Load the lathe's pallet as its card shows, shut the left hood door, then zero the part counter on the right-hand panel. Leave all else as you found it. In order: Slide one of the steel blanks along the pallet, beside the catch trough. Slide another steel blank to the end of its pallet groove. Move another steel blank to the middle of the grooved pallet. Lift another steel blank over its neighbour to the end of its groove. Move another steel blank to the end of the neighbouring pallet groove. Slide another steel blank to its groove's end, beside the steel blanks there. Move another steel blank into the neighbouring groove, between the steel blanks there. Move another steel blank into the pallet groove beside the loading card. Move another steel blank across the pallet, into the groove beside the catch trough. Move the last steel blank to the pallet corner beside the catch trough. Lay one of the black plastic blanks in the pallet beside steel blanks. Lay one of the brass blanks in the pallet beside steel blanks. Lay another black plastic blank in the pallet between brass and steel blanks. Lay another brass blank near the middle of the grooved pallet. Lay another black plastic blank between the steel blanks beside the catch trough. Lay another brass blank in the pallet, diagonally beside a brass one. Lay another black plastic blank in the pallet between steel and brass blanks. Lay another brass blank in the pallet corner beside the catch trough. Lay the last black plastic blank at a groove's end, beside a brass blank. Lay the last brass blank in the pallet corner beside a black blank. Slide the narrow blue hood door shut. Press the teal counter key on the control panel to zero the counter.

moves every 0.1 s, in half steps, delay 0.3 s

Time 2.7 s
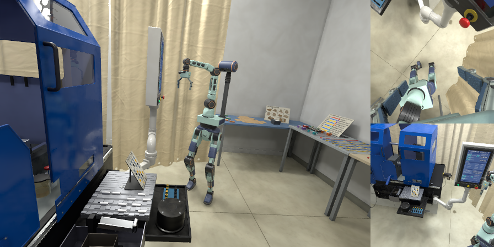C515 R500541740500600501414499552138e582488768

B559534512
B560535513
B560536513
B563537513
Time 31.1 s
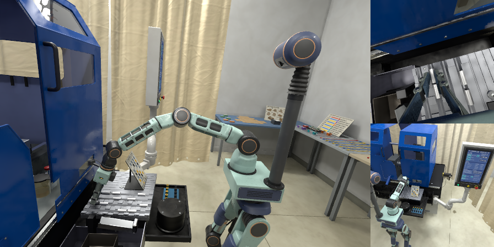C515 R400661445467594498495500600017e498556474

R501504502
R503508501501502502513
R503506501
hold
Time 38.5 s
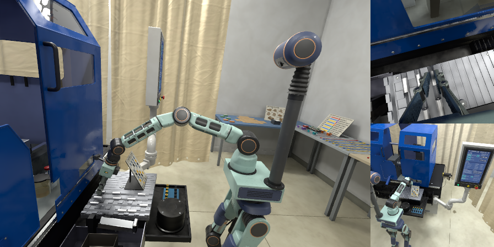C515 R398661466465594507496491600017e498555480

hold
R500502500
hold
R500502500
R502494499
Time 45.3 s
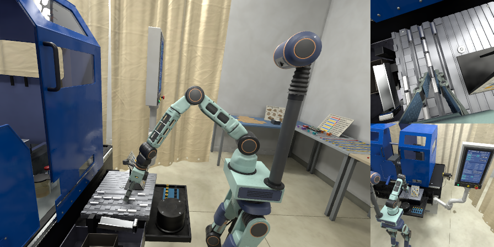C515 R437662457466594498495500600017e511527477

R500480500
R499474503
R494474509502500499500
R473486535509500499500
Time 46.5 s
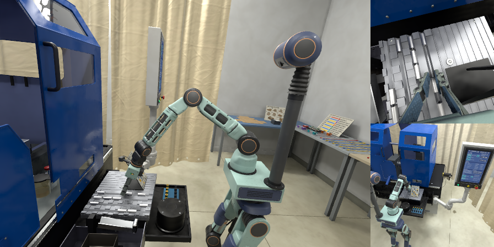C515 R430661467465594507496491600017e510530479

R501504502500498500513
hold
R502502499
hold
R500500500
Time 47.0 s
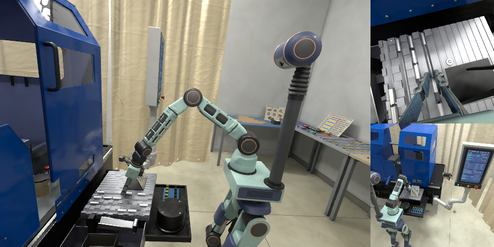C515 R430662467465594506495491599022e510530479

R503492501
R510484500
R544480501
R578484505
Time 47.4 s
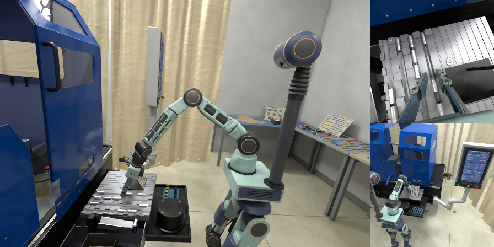C515 R430662467465594506495491599030e510530479

R595496505
R593510505
R557516502501502497500
R520514501
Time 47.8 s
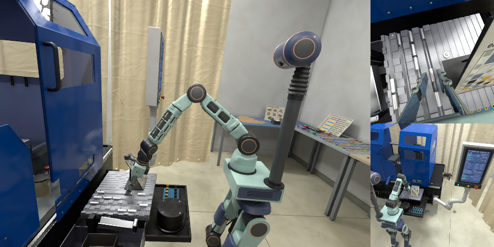C515 R442658468465593506495492599030e517519473

R504512502
hold
hold
hold
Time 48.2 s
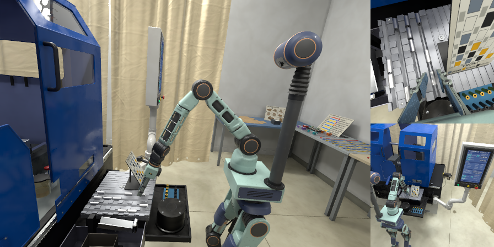C515 R452661469466594506495492600030e518518466

R500504500500500500495
R499508498
R499506498501500502470
hold
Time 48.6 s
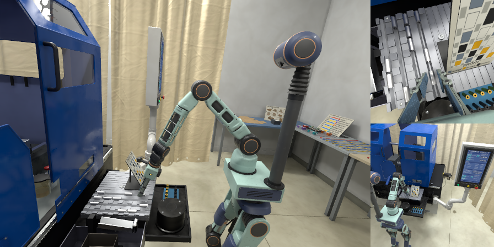C515 R452661469466594506495491600030e518518466

hold
hold
hold
hold
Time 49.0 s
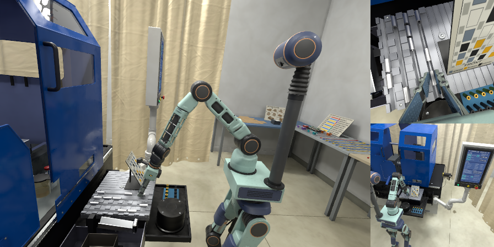C515 R452662468465594506495491600018e518519463

R500494500
R500486500
R499478498e511486534
R499474498e512484540
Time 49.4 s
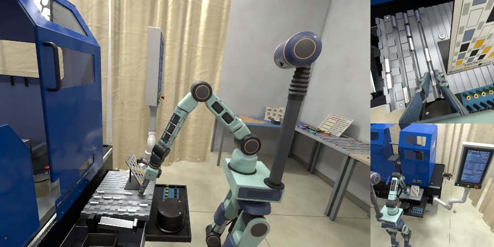C515 R452662468465594507495491599017e518518463

R482474481497498499500e506492534
R459482450494498499500e491510526
R442490433494500499500e477526516
R437494429496500501500e472532505
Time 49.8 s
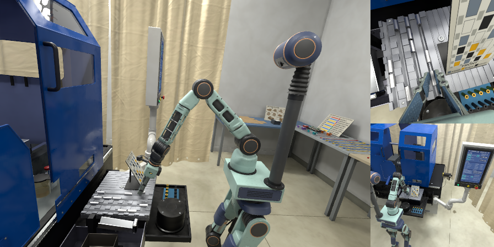C515 R452657468465593507495491599017e520516470

R438498426494500502500
R438502426493500500500
R438506426493500500500
R439510428494500502500
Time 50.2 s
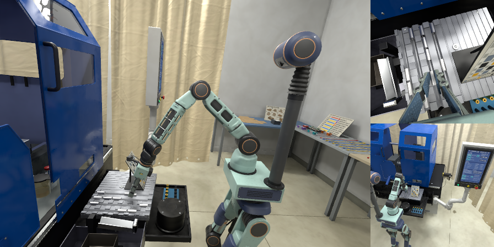C515 R439655453466594503495495600017e514523472

R452518443495498503500
R474528469
R494526494
R500512500
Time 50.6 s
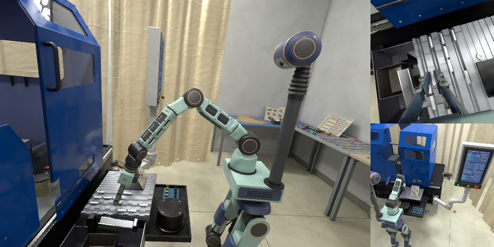C515 R426657437467594499495499600017e507534468

hold
hold
R499502503499502498500
R498504504499502498513
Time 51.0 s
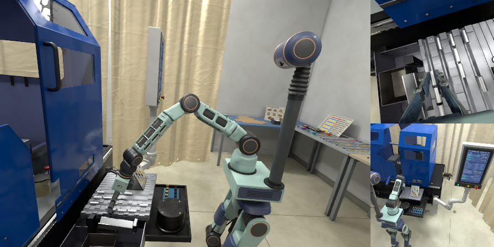C515 R424661435465594498494500600017e505536467

hold
hold
R500500500
R500500500
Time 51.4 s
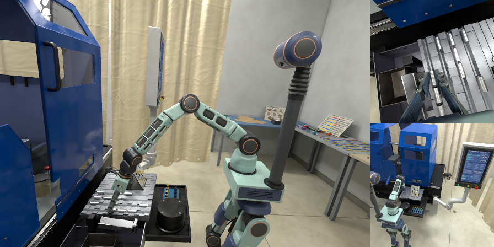C515 R424662436466594498495500600021e505537468

R503492501
R507482500
R526482502
R544490501
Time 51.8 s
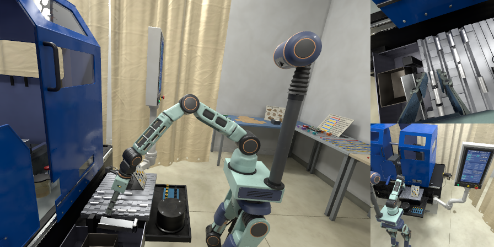C515 R424662436466594498495500600030e505536468

R552498501
R547506502
R531512503
R514516500
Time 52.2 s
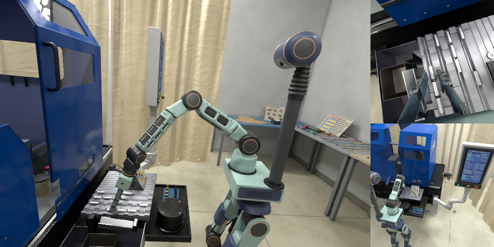C515 R430659436466594498495501600030e509529466

R503510501502500499500
hold
hold
hold
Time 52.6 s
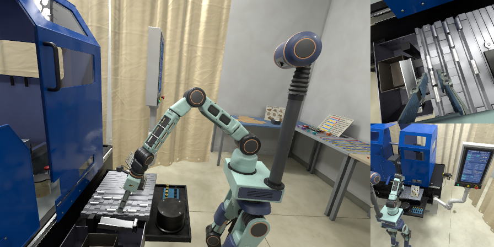C515 R436661436466594498495500600030e510528464

R499504498500500500495
R501508497500500500470
hold
R500502500
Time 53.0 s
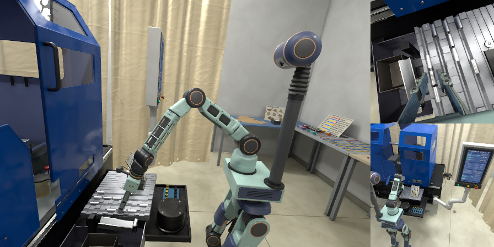C515 R436661436466594498495500600030e510528463

hold
hold
hold
hold
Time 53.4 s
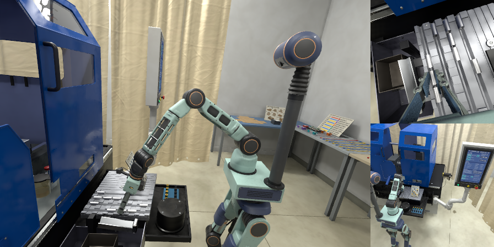C515 R436662436466594498495500600017e510529463

R500490500
R498480501e506490515
R497472499
R490472500
R463478499
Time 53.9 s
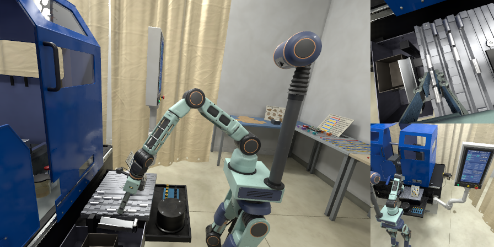C515 R436661436466594498495500600017e511528464

R435486496
R420494496
R417496496498500501500
R419500494
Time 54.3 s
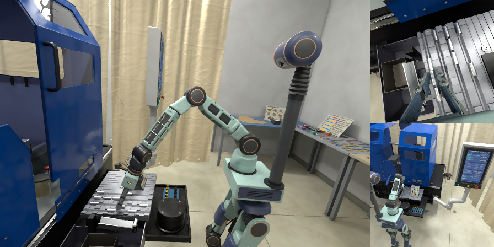C515 R432656436466594499495500600017e510528467

R417504496
R418508493
R425512495
R453524498
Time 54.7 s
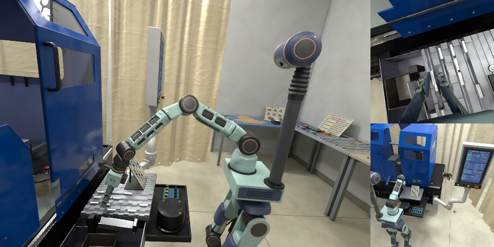C515 R412655435467594498495500600017e501545469

R480532499
R494522499
hold
R503500501
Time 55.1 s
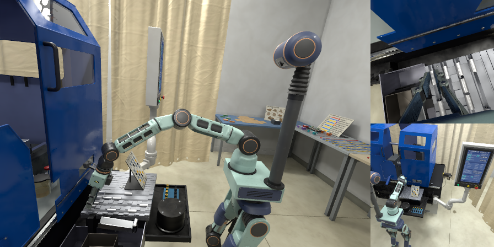C515 R400660434467594498495500600017e497558466

hold
hold
R500500500
R500502500500500500513
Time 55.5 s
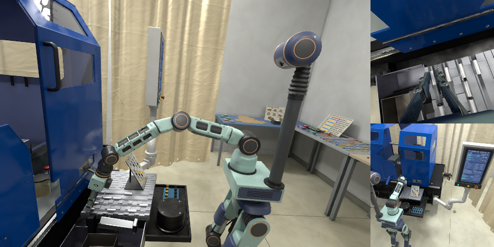C515 R400662434466594498495500600017e497558466

hold
hold
hold
R501498502
R501488502
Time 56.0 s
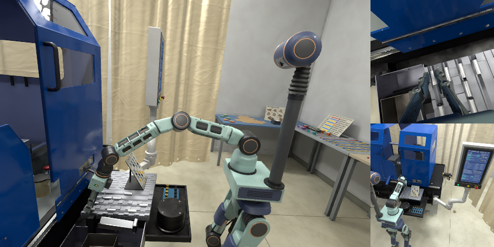C515 R399662434466594498495500600030e497559466

R504478502
R524472508496506498500e508462523
R552472516493512493500
R577478525489516488500
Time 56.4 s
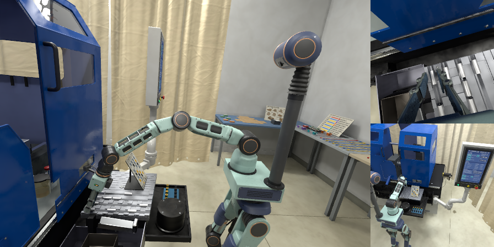C515 R400660435466594498495500600030e498556466

R597490529487520485500
R605496530484524484500
R605496530486524483500
R605494530486522483500
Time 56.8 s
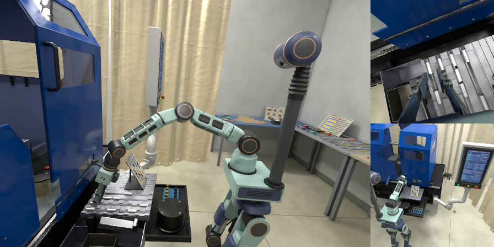C515 R413655439471596496505506600030e503542475

R605496530486522483500e539452551
R605496533486522483500e540460552
R605498533486522483500e541464550
R605498533486524483500e542466551
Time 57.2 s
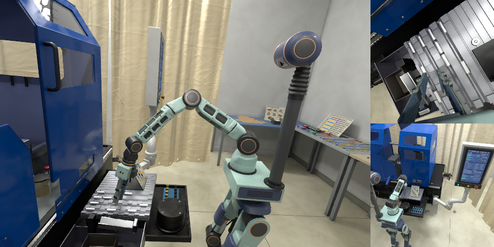C515 R436654445480597489524516596030e511528484

R601498535486524483506
R595504547485524481500
R583510562483524482500
R567516578483524482500
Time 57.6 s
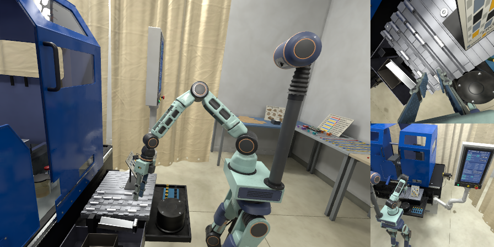C515 R458653453488598482543522588030e521520495

R552522588483524482500
R538526595483522482500
R527528597484522484500
R524530600487522485500e534548579
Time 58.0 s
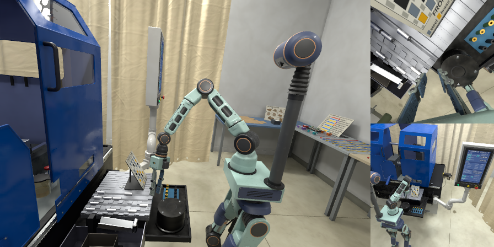C515 R475656467495596472561525575036e530521513

R524530600488520486500e535548573
R522530601488520486500e535548566
R522530601488522486500e534550557
R523530598488522486500e532552551
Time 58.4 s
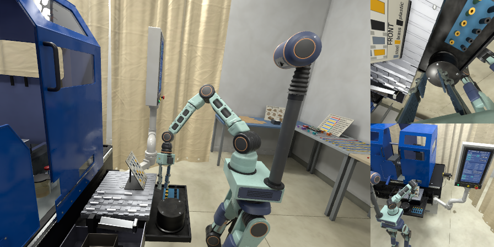C515 R482662489501592461576525561036e538531531

R526528599488520486500
R524530597487520487500
R523530598487522487500
R524530600488522486500
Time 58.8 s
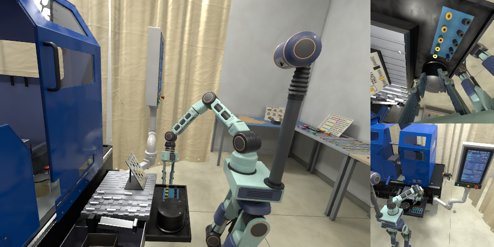C515 R488668511503588452587521545036e545543543

R524532597488522486500
R521540585487524485500e514580524
R518546573486526483500
R513552554484528484500
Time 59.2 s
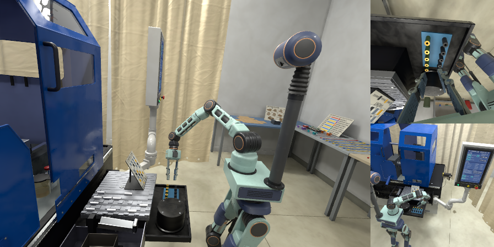C515 R494675533503582442595516528036e549558550

R509552538484526484500
R506542523488520486500
R500528510494514492500
R498512504
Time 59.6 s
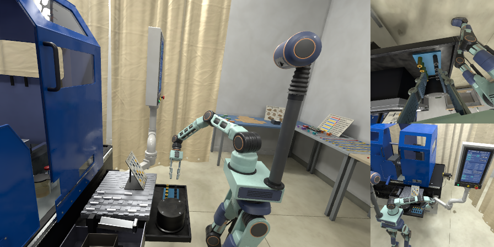C515 R497685547500574432600506507036e550579553

R499504503500502500500
hold
hold
R507500496502500499500
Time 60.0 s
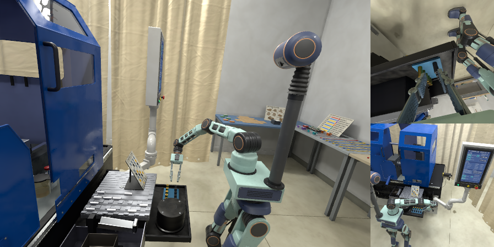C515 R498690550498571429600500498036e549585552

R514502493
R517504493
R515504494
R511502498
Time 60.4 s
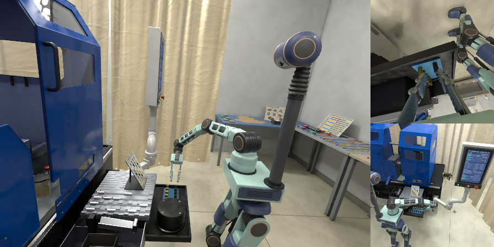C515 R499690549498571429600500498036e550584553

hold
hold
hold
R499518491
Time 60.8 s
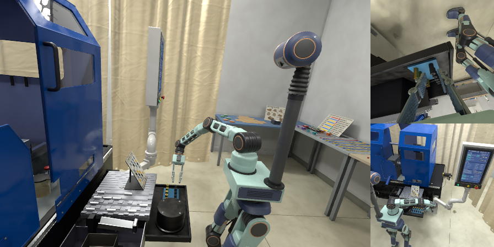C515 R502691548498571429600500498036e552583554

R499536484
R498542482
R498536487500500500491
R500524490
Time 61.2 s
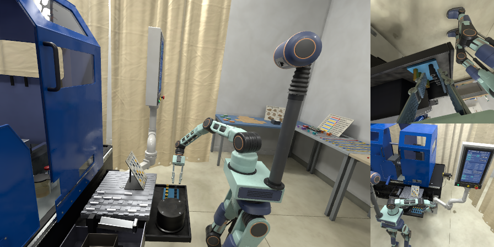C515 R502695546499571429600500498036e551585553

R501512494
R499502498
hold
R498500501502500499473
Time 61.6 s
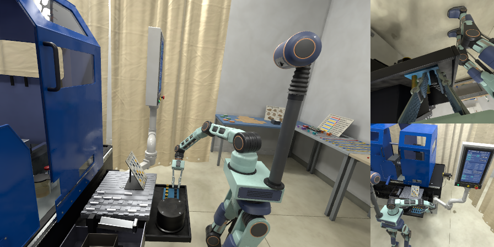C515 R501700544499570429600500498027e550589552

hold
R500500500500500500500
hold
hold
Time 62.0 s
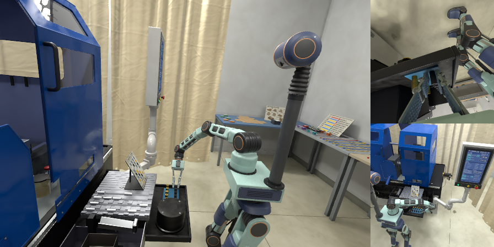C515 R501700544499571430600499498017e549589552

hold
R500498500
R500492500
R500482500
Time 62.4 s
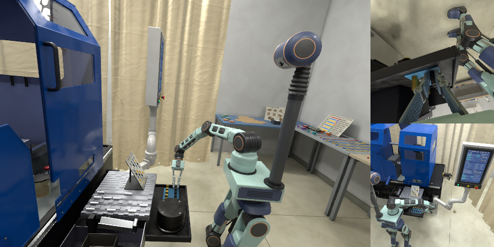C515 R501700544499571429600500498016e549589552

R500470500
R502464499
R502474499
hold
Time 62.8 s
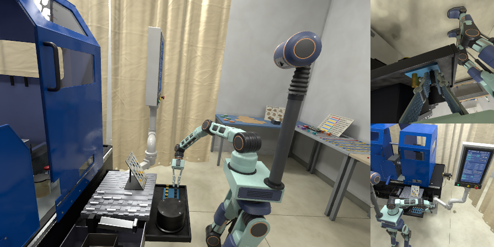C515 R501697544499571430600500498016e550585553

R500500500
hold
hold
R499492498502496503500
